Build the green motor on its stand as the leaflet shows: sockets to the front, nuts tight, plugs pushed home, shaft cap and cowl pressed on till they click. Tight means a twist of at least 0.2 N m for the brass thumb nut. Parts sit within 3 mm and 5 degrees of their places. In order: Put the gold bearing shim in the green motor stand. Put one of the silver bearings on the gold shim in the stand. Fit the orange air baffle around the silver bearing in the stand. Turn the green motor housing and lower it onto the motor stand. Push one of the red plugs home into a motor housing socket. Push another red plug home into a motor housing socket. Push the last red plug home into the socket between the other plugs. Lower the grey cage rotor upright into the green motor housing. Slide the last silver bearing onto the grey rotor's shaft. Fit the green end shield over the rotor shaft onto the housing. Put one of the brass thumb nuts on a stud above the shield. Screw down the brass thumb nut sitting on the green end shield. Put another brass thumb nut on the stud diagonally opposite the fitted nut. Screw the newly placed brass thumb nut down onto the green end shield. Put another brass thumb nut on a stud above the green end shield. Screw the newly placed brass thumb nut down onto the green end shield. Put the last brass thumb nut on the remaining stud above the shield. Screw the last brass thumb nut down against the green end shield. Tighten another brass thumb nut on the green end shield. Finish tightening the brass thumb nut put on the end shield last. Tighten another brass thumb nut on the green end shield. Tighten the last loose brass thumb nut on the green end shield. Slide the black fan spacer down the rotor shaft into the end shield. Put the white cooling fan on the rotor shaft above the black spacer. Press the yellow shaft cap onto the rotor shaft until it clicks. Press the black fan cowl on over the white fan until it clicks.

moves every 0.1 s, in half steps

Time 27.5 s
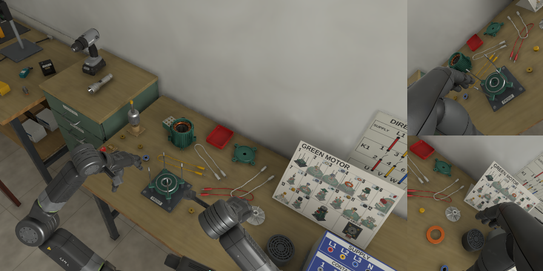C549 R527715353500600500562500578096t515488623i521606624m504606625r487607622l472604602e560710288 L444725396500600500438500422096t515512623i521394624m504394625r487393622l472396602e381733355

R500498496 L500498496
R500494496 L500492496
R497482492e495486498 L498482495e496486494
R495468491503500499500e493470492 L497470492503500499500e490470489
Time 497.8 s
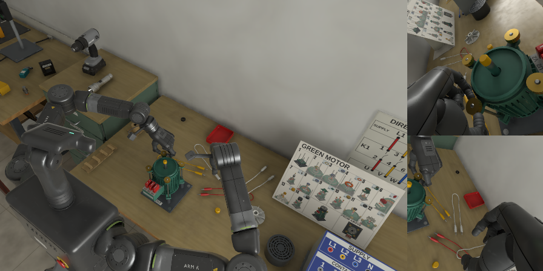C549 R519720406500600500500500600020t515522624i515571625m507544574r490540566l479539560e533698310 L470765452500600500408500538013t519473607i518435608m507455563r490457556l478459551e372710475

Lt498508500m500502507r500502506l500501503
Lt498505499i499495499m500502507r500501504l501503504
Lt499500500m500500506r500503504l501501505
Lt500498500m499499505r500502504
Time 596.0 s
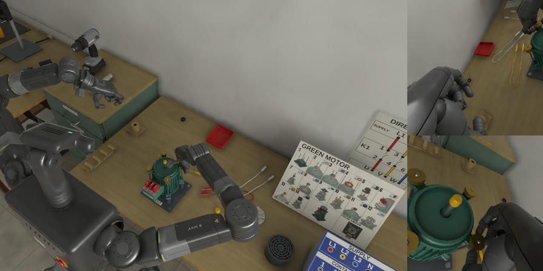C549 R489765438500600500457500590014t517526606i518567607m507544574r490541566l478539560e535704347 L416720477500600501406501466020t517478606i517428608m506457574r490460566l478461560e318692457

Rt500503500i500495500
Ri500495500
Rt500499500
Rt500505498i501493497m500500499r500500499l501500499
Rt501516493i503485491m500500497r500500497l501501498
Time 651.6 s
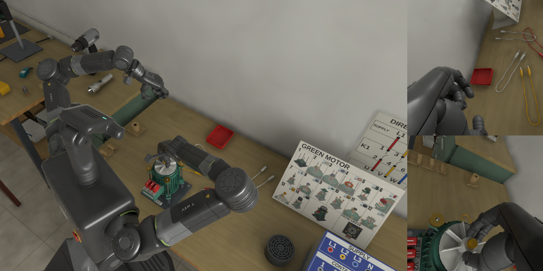C549 R473754436500600500458500591021t516527625i524564626m506562625r490543556l478542551e529677356 L459720490500600499400500492018t517476606i517430608m506456574r490460566l479461560e362695496

Rt500498500i500502500m500502500
Rt500498500i500503500m500503500
Rt500495500i499507500m500506500r500499501l500499501
Rt500495499i499507499m500507500r500498504l500500503
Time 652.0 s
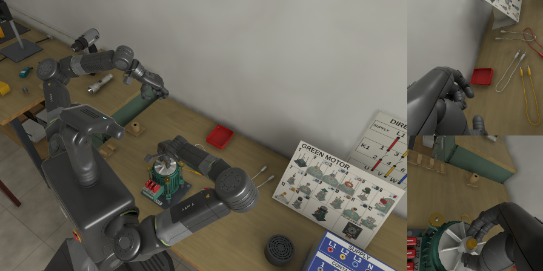C549 R473754436500600500458500591029t516523625i524569626m506567625r490542557l478541552e529677356 L459720490500600499400500492018t517476606i517430608m506456574r490460566l479461560e362695496

Rt500497499r500499503l501498505
Ri500501499r500499507l500499503
Rm500501500r500499505l501498504
Rr500499505
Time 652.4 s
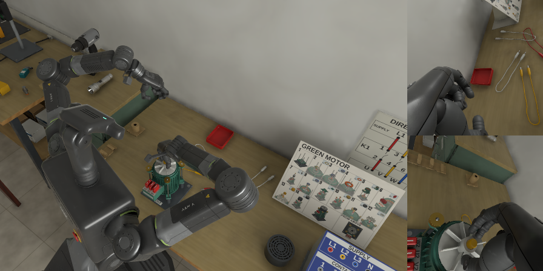C549 R473754436500600500458500591034t516522624i524571625m506571625r490540564l478539557e529677356 L459720490500600499400500492018t517476606i517430608m506456574r490460566l479461560e362695496

Rt499500500l501499503
hold
Rr500500501
R502496496t500501500l500500501
R501480498
R501462498
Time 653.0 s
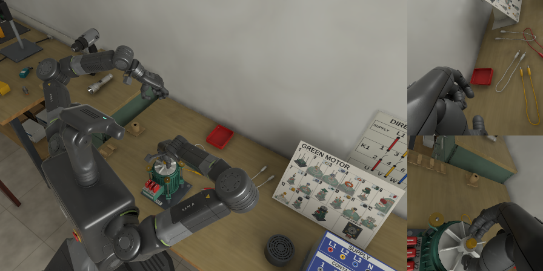C549 R473753436500600500458500591034t515522624i524571625m506571625r490540566l479539559e529677355 L460720490500600499400500492018t517476606i517430608m506456574r490460566l479461560e362695496

R501450498e495482482
R500450496e494484484
R499468497e496488489
hold
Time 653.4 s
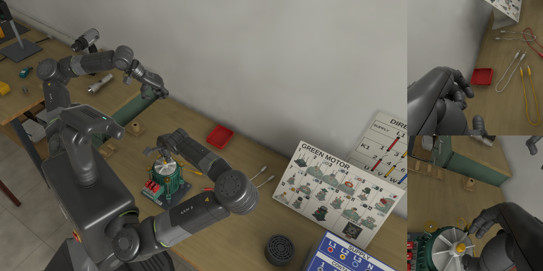C549 R473744435500600500458500591034t515522624i524571625m506571625r490540566l479539560e528674352 L459720490500600499400500492018t517476606i517430608m506456574r490460566l479461560e362695496

R501498498
hold
hold
Rt500496501i499505502m500496498
Rt500486502i497516502m499483487
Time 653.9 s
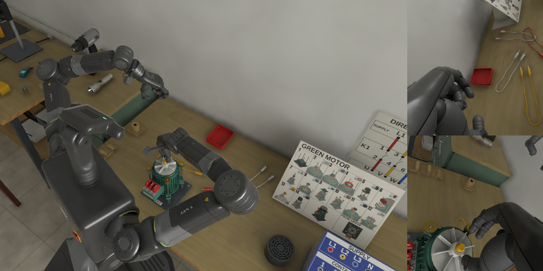C549 R473744436500600500458500591036t515520625i523575626m506569624r490540566l479539560e528674352 L459720490500600499400500492018t517476606i517430608m506456574r490460566l479461560e362695496

Rt500474500i496527500m499473468
Rt500471498i494527497m500479458
Rt500478497i494518496m501492468
Rm501499481
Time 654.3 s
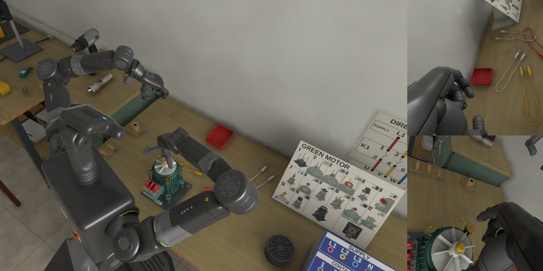C549 R473744436500600500458500591070t515489623i516604624m506544580r490540566l479539560e528674352 L459720490500600499400500492018t517476606i517430608m506456574r490460566l479461560e362695496

hold
Rm500499496
hold
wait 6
R504496495t500501500i500498501
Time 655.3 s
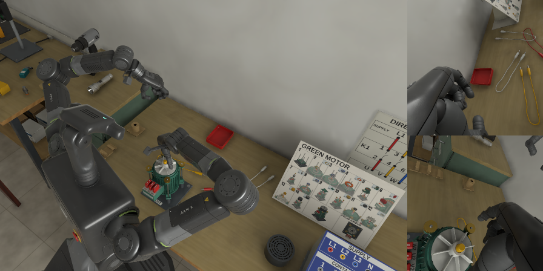C549 R473744436500600500458500591072t515488623i515605623m506544575r490540566l479539560e528674352 L459720490500600499400500492018t517476606i517430608m506456574r490460566l479461560e362695496

R518486489t500506501i500487502
R540478479t500511502i500482502
R568488465t500515501i500485501
R587506454t500513500i500489500
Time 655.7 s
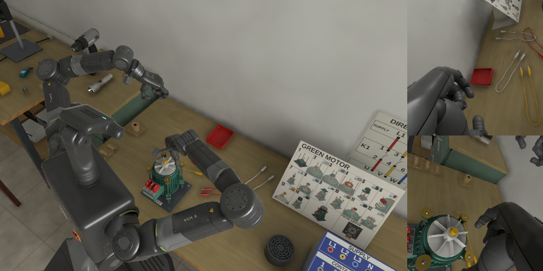C549 R483742431500600500459500591049t515501625i515588626m506544575r490540566l479539560e531678344 L459720490500600499400500492018t517476606i517430608m506456574r490460566l479461560e362695496

R596522449t500510500i500489500e529552417
R597528450t500511500i500489500e521552420
R594532453t500512500i500489500e515550423
R591536454t500511500i500495500
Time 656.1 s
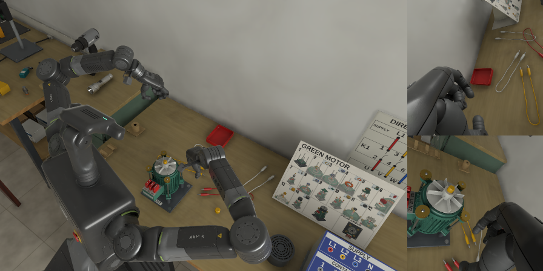C549 R503748421500600500458500591029t515515625i515574626m506544575r490540566l479539560e537689327 L460720490500600499400500492018t517476606i517430608m506456574r490460566l479461560e362695496

R589544455t500509500i500496500
R583554457500500500500t501509499i501487498m500500499r500500499l500500499
R575566460t500499500i500498500m500500499r499500500l500501500
R568576465t500502499i500498499r499500500e501544470
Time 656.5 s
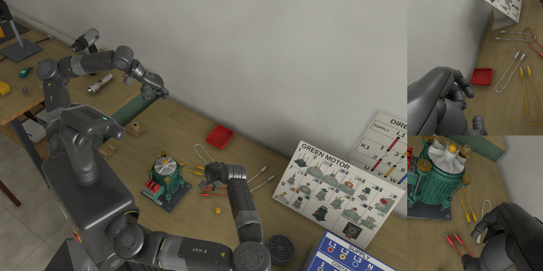C549 R520761412500600500458499591019t515521624i516568625m506543574r490540566l479539559e538701315 L460720490500600499400500492018t517476606i517430608m506456574r490460566l479461560e362695496

R554588472t500499500i499506500m500500501r500500501l500500501e504536482
R540596479i499503500e503540493
R526600486500502500500e505540502
R518602490e507540510
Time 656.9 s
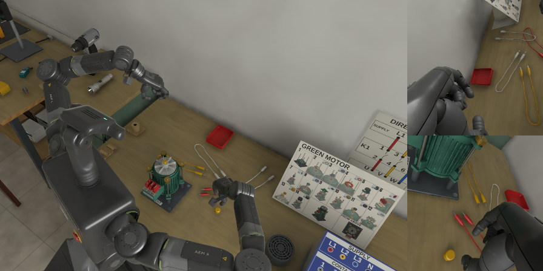C549 R528781409499600500459500591021t515521624i515572625m506543575r490540567l478539560e538710313 L460720490500600499400500492018t517476606i517430608m506456574r490460566l479461560e362696496

R506584496e506532511
R501566498e505526513
R498534499
hold
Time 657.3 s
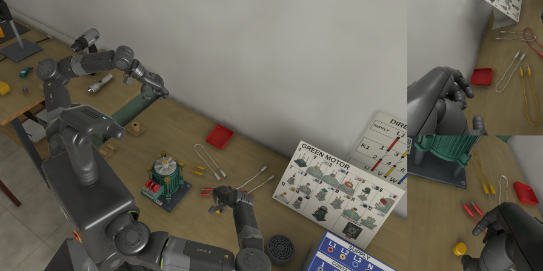C549 R529793408499600500459500591021t515521624i515572625m506543575r490540567l478539560e539715316 L460720490500600499400500492018t517476606i517430608m506456574r490460566l479461560e362695496

hold
hold
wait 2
R501522503
R502544505498498499500
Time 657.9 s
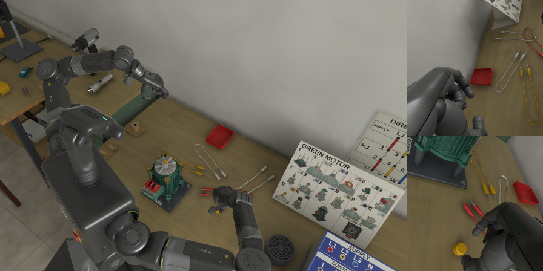C549 R529794409500600500459500591021t515521624i515572625m506543575r490540567l478539560e540716316 L460720490500600499400500492018t517476606i517430608m506456574r490460566l479461560e362695496

R501552503
R502544501501500498500
R501526498
hold
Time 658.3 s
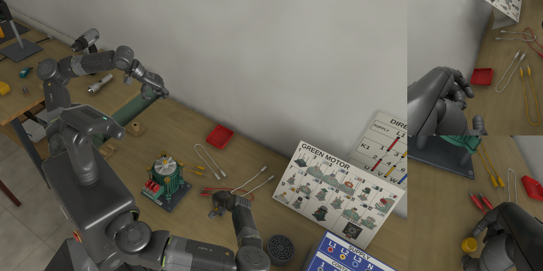C549 R529804409500600500459500591021t515521624i515572625m506543575r490540567l478539560e540720319 L460720490500600499400500492018t517476606i517430608m506456574r490460566l479461560e362695496

R498498499
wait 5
R498498499
hold
hold
R499498497
Rt500502500i500498500
Rt500505500i500496500
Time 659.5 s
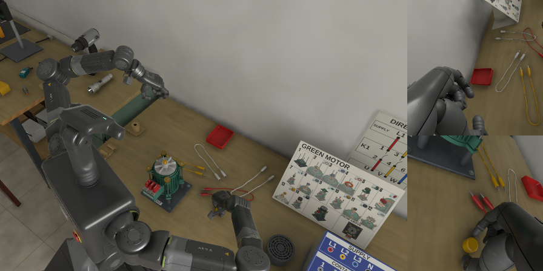C549 R529804409500600500459500591020t515522624i515571625m506543575r490540567l478539560e540720319 L460720490500600499400500492018t517476606i517430608m506456574r490460566l479461560e362695496

Ri500496500
Rt500504500i500496500
Rt500503500i500496500
Rt500503500i500496500
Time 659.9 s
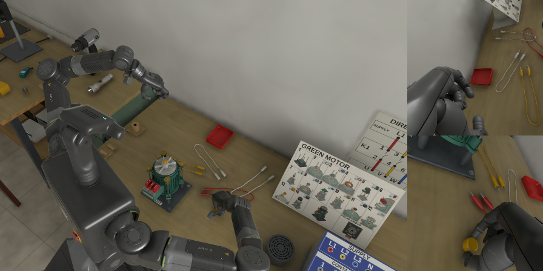C549 R529804409500600500459500591012t515527624i515566625m506543575r490540567l478539560e540720319 L460720490500600499400500492018t517476606i517430608m506456574r490460566l479461560e362695496

Rt500503500i500496500
Rt499503500i500496500
Rt499504500i500495500
Rt500502499i500497499m500500499r500500499l501500499
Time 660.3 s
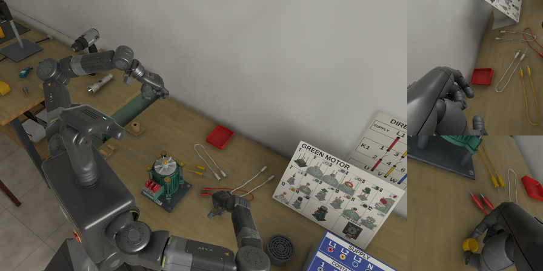C549 R529804409500600500459500591009t515529624i515563626m506543575r490540567l478539560e540720319 L460720490500600499400500492018t517476606i517430608m506456574r490460566l479461560e362695496

Rt501506498i501493498m500500497r500500497l501500497
Rt501508498i501492497
Rt501509498m500500497r500500497l501500497
Rm500500497r500500497l501500497
